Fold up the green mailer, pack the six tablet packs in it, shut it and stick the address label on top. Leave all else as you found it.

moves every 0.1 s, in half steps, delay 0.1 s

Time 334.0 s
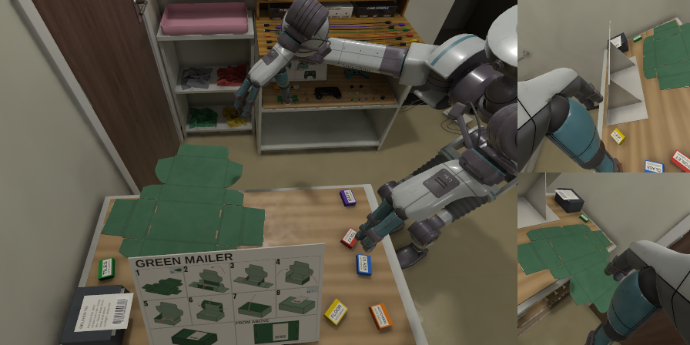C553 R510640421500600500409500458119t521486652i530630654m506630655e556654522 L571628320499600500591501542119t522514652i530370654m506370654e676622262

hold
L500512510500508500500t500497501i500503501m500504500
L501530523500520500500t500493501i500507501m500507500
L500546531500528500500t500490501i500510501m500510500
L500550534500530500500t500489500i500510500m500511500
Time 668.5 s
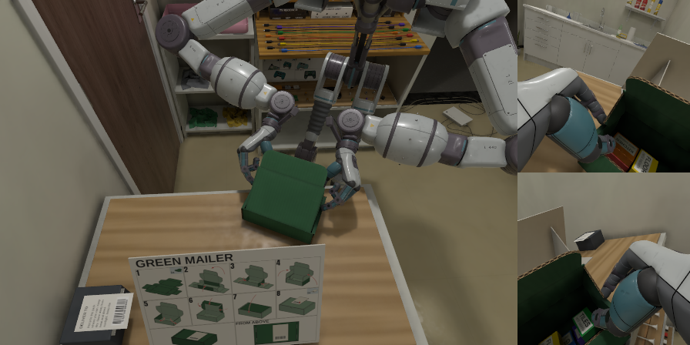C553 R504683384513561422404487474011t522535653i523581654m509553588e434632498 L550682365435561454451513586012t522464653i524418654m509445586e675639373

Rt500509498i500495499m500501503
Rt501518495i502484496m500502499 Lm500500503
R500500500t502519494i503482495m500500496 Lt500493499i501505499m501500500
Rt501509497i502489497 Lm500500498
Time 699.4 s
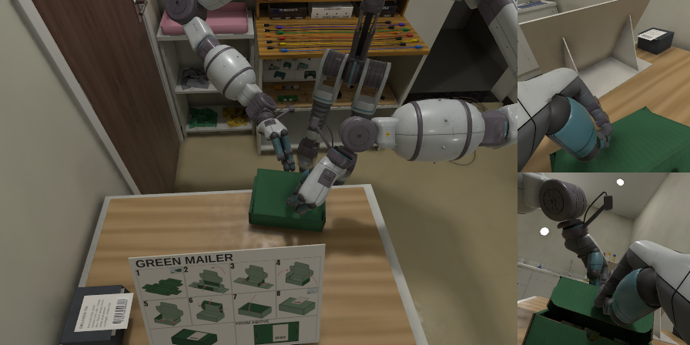C553 R527671388532554422493419441000t514559648i529558653m509555583e441618522 L527673359459591513531500595000t517452649i526441652m509445581e673605375

Ri501507502m500500502 Lt504495498i504507497
Rt503494502 Lt503502501i503499501m500499497
R499506496t503494502i501509503 Lt502508502i501493503m500499497
R498514491 L501502504t501508502m500499501
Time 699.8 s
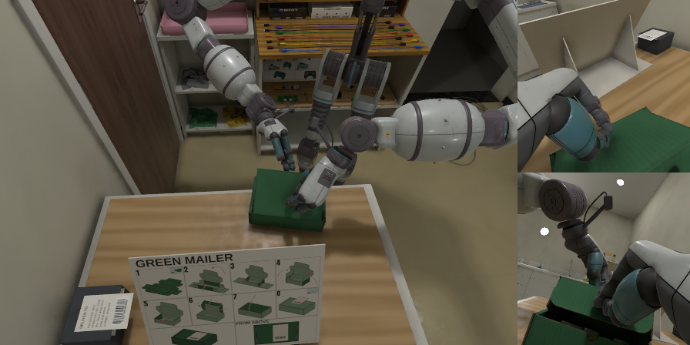C553 R527671388532554422493419442000t514557648i529556653m509555585e441618522 L527673359459590513531500595000t519454650i529438654m509444577e673605375

R498520491t502494502i501509503 L501506507t501503501i499500500m500501505
R499522493t502494502i502509503 L501508507t502490497i502515494m500501506
R500520497 L501508507t503479492i504526487m500500503
R500520497t504507498i502495498 L501506507t503479492i503523488m500500499
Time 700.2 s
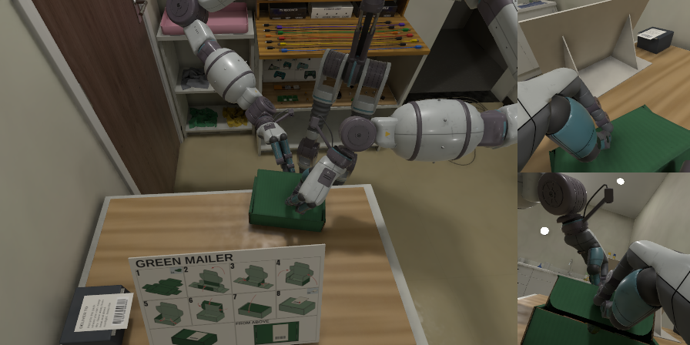C553 R527675387532554422493419442000t515552649i531561654m509555585e442620521 L527674360459591513531500595000t519452649i529441653m509445582e673606376

R500520500t505519493i500481491m500500499 L501508507t503486495i502516492m500500496
R501518502t506526490i502478488m500500497 L501510507t504494498i504508496m500500497
R501512504t507524491i504479489m500500496 L502512509t503502501i503501500m500499497
R499510506t510522492i506482491m500500496 L502516512t502510503i502494503m500499497
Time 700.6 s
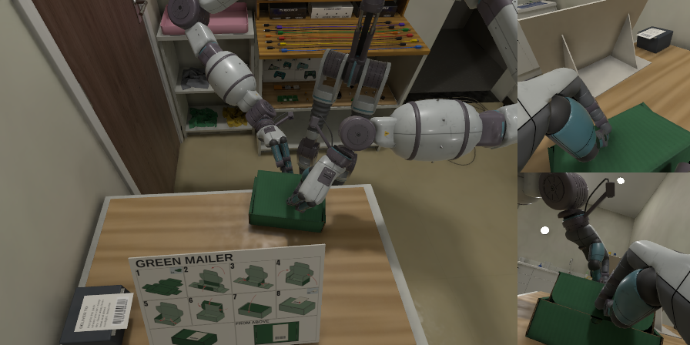C553 R527679388532554422492419441000t513561647i528549649m509555583e443622521 L528675361459591513531501595000t518450648i529439654m509445578e673607376

R500506510i504488493m500500497 L500514510t501508502i499498501m500499500
R501504514t509516494i504489495m500500497 L500514510t502496498i502511495m500501504
R503496523504500499500t508510497i503496499m500500497 L500512510t503483493i504524488
R505482535512500498500t506497502i502507503m500501497 Lt503481492i503522488m500500501
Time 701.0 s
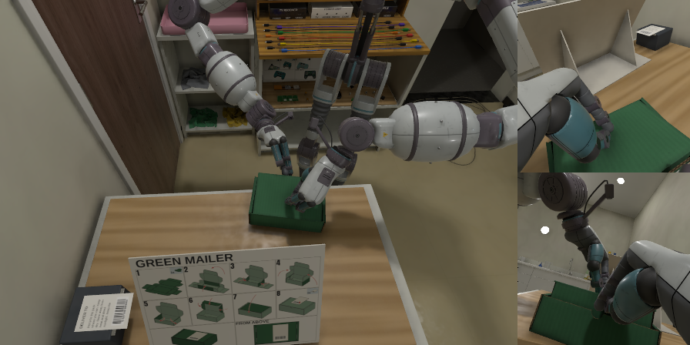C553 R527679391532554422492420441000t513561647i529552651m508556580e443621523 L528677363459590513531500595000t519451648i529441653m509445581e673608377

R505466535519500498500t505492504i500511504m500501497e479460525 Lt503486494i503517491m500499498
R502452522522500498500t503490504i497513505m500499502e474450516 Lt504493498i505510496m500500497
R502452506519500498500m500498506 Lt503501500i504503499m500499497e497494497
R501472502i501509503m500498509 Lt502508502i502496502m500499497
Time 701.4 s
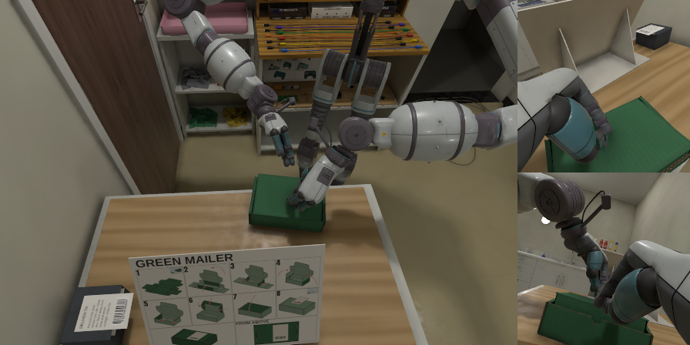C553 R528672396533563430491428431000t513558649i529556653m508555581e438613527 L528678364460591513531500595000t518450647i532441653m509444578e673608377

Rt504495502i502506503m500499507 Lt501509502i498494502m500499499
Rt503495502m500500503 Lt500510503i498493503m500500501
R500500500 Lt501499501i500506498m500501505
Rt502496501i500504501 Lt502487497i500521491m500502505
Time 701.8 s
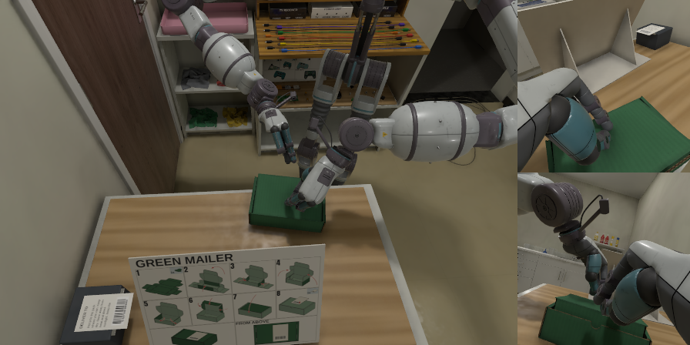C553 R528671396533564431491429430000t515554651i531561654m508554587e438612527 L528678363460591513531500595000t519455648i529436655m509444578e673608376

Rt502497501m500500502 Lt503478493i503527487m500501502
Ri500504501 Lt503482494i504520490m500500498
Rt502500500i500503501m500500502 Lt503489496i505512494m500500497
Lt503497499i504505498m500499497
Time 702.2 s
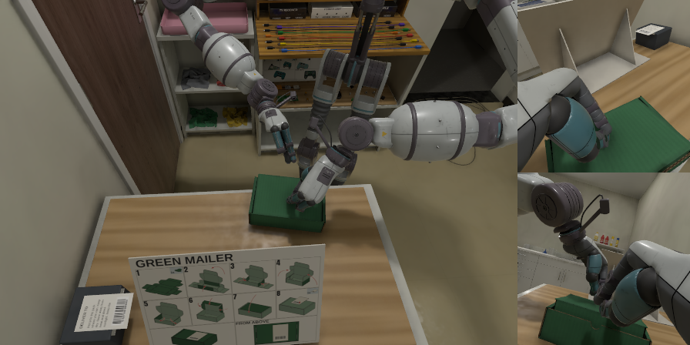C553 R528671396533564431491429430000t515552651i530561655m508554589e438612527 L528677364460591513531500595000t519452648i529441653m509445579e673608376

Lt501505501i500497501m500499497
Rt501503499i500497499m500500499 Lt500511503i494489504
Rt502514495i502485494m500500498 Li496492503m500501502
Rt504525490i504475488m500500496 Lt501502501i499503499m500501506
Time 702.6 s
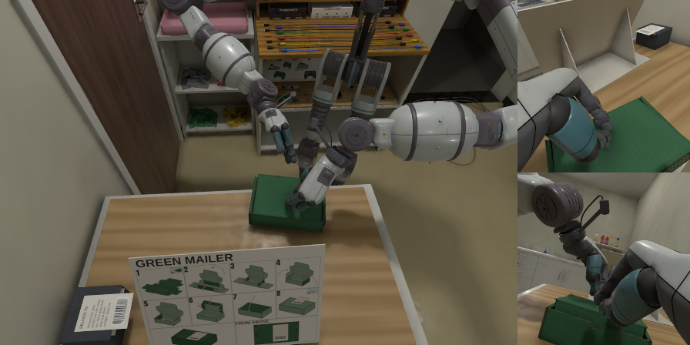C553 R528671396533564431491429430000t516558649i533556653m508554588e438612527 L528677363459590513531500595000t520455649i528433656m509445578e673608376

Rt503515494i500487494m500500496 Lt502488497i502519492
Rt502502500i501500500m500500496 Lt503477492i504528486m500500502
R496498485507500499500t503494503i502507503m500500496 Lt503479492i502520488m500500499
R491496461516500497500t501491504i498512505m500500496 Lt503486495i499512493m500500497
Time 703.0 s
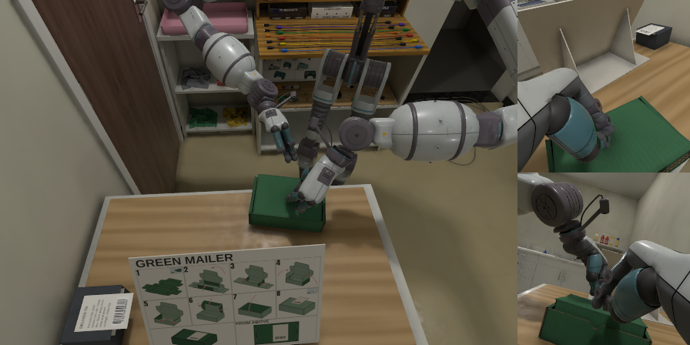C553 R528671395533566432490431428000t515560648i532556652m508555583e438612526 L528677364459591513531500595000t517451648i526441653m509445581e673608376

R489490439522500498500t501492503 L500490497t504495499i504507497m500500497
R488490432524500498500i500506502m501500500 L500466497t503503501i503500500m500499497
R487496433526500497500m500500502e491462430 L516452494t503510503i502493503m500499497
R488508438526500497500m500500503e493460423 L544460490m500500501
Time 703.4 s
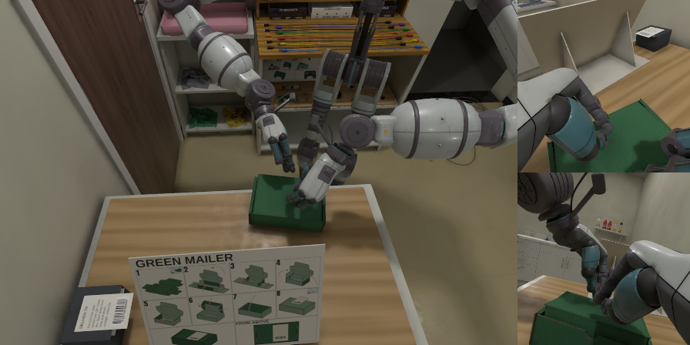C553 R526670383535574443489442419000t515555650i531562655m509555582e436607515 L529672363459590513531500595000t519454649i529438654m509444577e674605376

R492520455520500499500 L567474484m500501504
R499532480 L576480482t501491498i501511496m500501506e570468512
R500534500t502509497i501489497m500499501 L576478482t503478493i503524489e571464514
R501530507t503520492i501477490m500499500 L574478483t504474490i504527486m499500500e569464518
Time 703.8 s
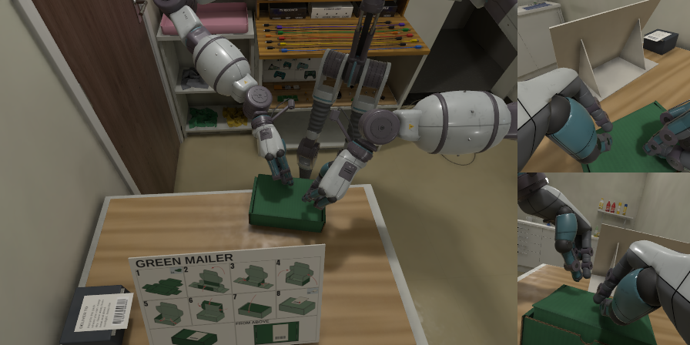C553 R525675378535579449489450414000t516555650i532561654m509555584e437606508 L543667360459590513531501595000t519454650i526441653m509445583e688599378

R501524507t504522490i502477489m500500496 L573478481t504481493i505518491m500500496e570466522
R500520503t504511495i503490496m500500496 L573476481t503489496i504510495e567466525
R498520501502500499500t505503499i507496499m500500496 L558484486t503497499i503503499m500500497
R500518500t505497502i503502501m500500497 L532494492t502504501i502496502m500499497
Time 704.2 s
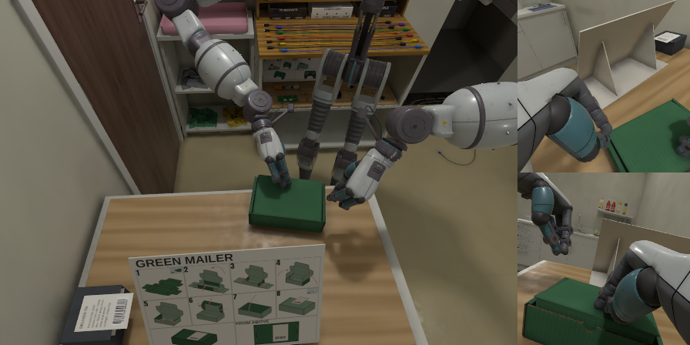C553 R525679379536579449489450414000t515562647i533551651m509555582e438608508 L557663356459590513531501595000t519453649i531442653m509445579e701593383

R500512500t504494503i497506502m500499501 Lt500508502i497492503
Rt504492504i495510504m500499504 Lm500500502
R500496500i496508503m500499506 L497500500t501493498i500508496m500501506
R500484500t505495503i498505501m500500506 Lt503479493i502522489m500501505
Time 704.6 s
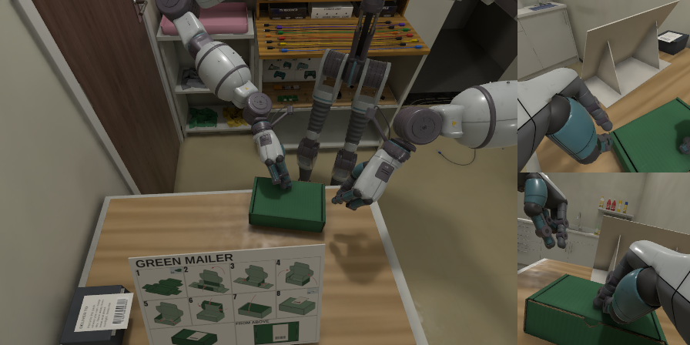C553 R525680379536579450489450414000t514560649i529556653m508554584e438609508 L558663356459590513531500595000t520458650i528437655m509445580e702592383

R500464500t507500502i500499500 Lt504474491i504526487m500500501
R500442500t508502501i500499500m500500501e485462497 Lt504481493i505518491m500499497
R500446500t508502500i500498499e486462496 Lt504489496i504511495
R500470500t507491504i498509503 Lt503497499i503504499m500500497
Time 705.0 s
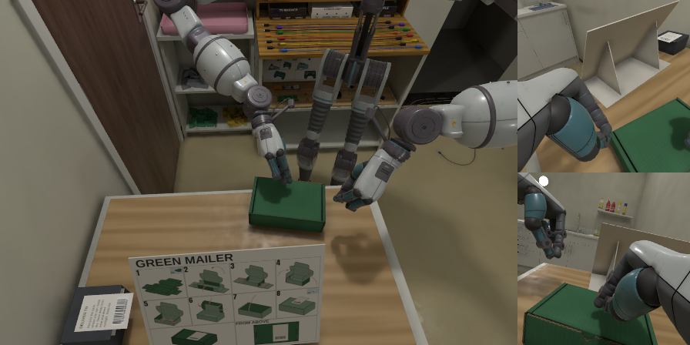C553 R525671379536578449489450414000t513560649i528556652m508555587e436603508 L558663356459590513531500595000t518453649i527441653m509444579e702593383

Rt506491503m500499502 Lt502504501i501496502m500499497
R500500500t506495502i500506502m500500501 Lt500508502i496493503m500499498
Rt506492503i500508503m500500501 Lm500500502
Rt506495502i501505502m500500501 Lt501493498i501509496m500502506
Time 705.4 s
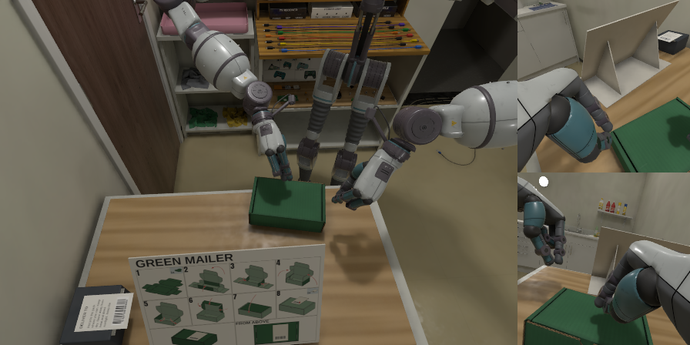C553 R525670379536579450489450414000t513559649i528557653m508554588e435602508 L558663356459590513531500595000t520459651i528435655m509444577e702593383

Rt505495502i501506502m500500499 Lt503479493i503522490
R499498498 L500498500t504474490i504524487m500500501
R499496498t504492503i500508503m500500499 L499496498t503482494i504514492m500500496
Rt504493502i501509503m500500502e493506498 L499496498t503491498i503507497e502508493
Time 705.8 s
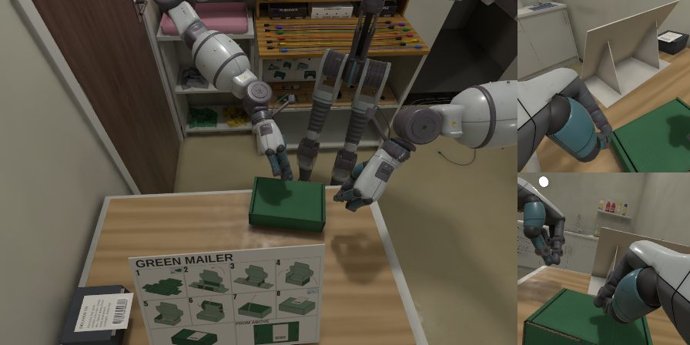C553 R525670379536579450489450414000t513558649i529557653m508554587e435602508 L558663356459590513531500595000t518453649i526442653m509445580e702592383

R500498500m500500503e489512496 L500498500t502500500i502500500m500499497e504516489
Rt503497501i501504502m500500502e485518494 L501502502t501507501i501494502m500499497e506526485
Rt502500500m500500499e482516494 Lm500499501e506524485
R502494499498500501500t503511496i501488496m500500498e482520494 Lt501505501m500501504e504528483
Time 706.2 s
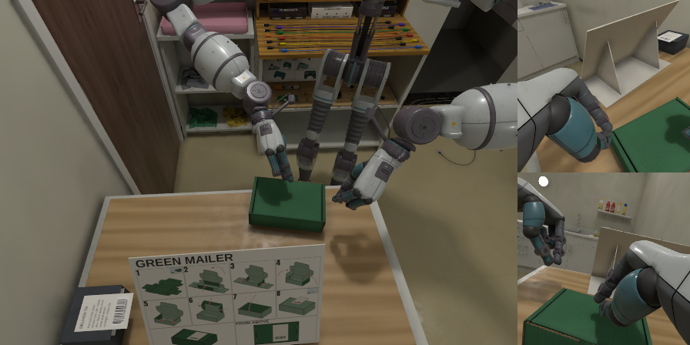C553 R525670379536579450488450414000t516552651i530564655m508554589e433605507 L558662356459591513531500595000t519458650i527436655m509444577e703596381

R500498500t504522491i502477490m500500496e482526494 L500498500t502491498i502509496m500501506e504534483
Rt503516494i501485494m500500496e482526494 Lt503479494i503522491e504536483
Rt504506498i503494498m500500496e483528496 Lt504474491i504526488m500499500e504538483
Rt505498501i503503501m500500496e483530496 Lt503481493i504519491m500499497e503538485
